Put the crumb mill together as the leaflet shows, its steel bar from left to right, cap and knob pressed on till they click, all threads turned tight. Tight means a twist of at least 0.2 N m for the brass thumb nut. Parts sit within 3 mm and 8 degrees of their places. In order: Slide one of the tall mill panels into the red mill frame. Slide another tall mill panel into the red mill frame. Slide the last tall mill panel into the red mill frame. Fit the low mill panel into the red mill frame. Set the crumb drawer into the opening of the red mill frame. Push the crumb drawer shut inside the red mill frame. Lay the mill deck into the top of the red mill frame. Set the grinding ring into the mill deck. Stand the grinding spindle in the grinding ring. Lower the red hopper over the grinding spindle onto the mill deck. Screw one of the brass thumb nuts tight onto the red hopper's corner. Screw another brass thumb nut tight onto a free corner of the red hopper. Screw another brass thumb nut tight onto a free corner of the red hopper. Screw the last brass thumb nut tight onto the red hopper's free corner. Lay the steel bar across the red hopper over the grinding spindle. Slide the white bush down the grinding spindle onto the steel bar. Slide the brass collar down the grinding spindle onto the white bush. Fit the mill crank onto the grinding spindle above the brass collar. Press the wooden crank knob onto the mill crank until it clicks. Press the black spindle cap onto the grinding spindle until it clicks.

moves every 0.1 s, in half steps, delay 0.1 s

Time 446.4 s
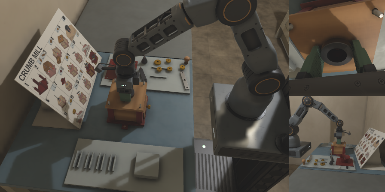C550 R486670394500600500510500599060e558574392

hold
hold
hold
R500480500
R503460506
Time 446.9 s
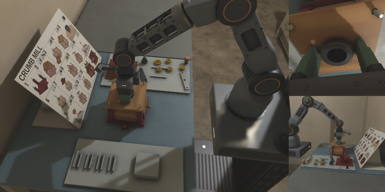C550 R486670394500600500510500599070e559574392

R510452529
R516456556500500500460
R522472583
R525488599
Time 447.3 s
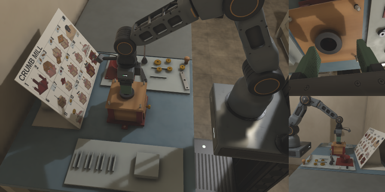C550 R488660402500600500510500599069e564570395

R528496605500502500500
R529498606
R528498605
R528498605
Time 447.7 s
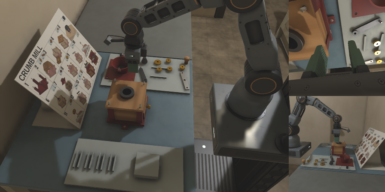C550 R494659425499600499511501599033e567570403

R528498605501502499500
R529496606
R528496605
R526498600
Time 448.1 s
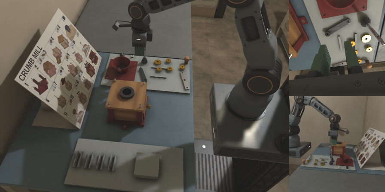C550 R501658451500600499512501599030e567572411

R520498579
R514500554
R506500527
R502500509
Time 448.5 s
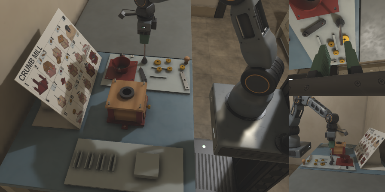C550 R504658463500600499512501599030e567574417

hold
R500500497500502500500
R499500499
hold
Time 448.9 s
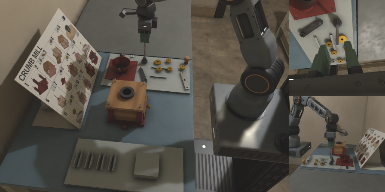C550 R504658463500600500513500599030e567574417

R500502500
R500520500500498500500
R499538501
R499546501
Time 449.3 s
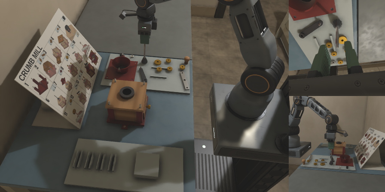C550 R504662464500600500512500599030e566575418

R500542500
R500526500
hold
hold
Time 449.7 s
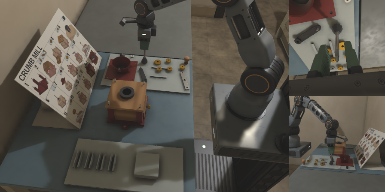C550 R504668464500600500512500599030e564577419

R500498500500500500470
hold
hold
hold
hold
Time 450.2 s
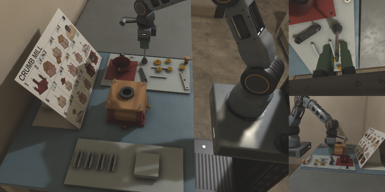C550 R504668464500600500512500599007e564577419

hold
hold
hold
R500482497
R498462491
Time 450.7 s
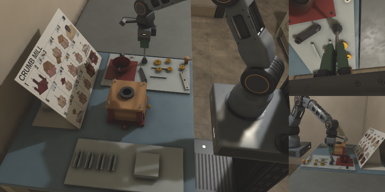C550 R504668464500600499512501599006e564576419

R490446466
R483442437
R480448416
R477456407
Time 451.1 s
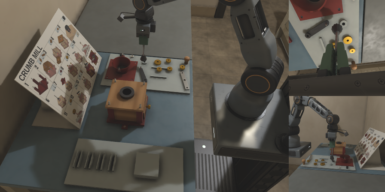C550 R501657454500600500512500599006e568571411

R476462405
R475462404
R475464404
R475464404
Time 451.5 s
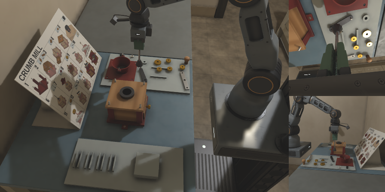C550 R496648433500600500512500599006e570568402

R473462405
R475462404
R476462405
R475464407
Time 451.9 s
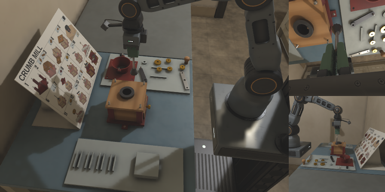C550 R491640413500600500512500599006e571567396

R477478413
R479494424
R487514453500502500500
R495528483
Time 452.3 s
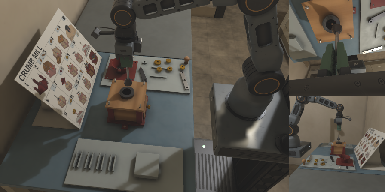C550 R487637395500600500512500599006e569568391

R499522499
hold
R500500500
hold
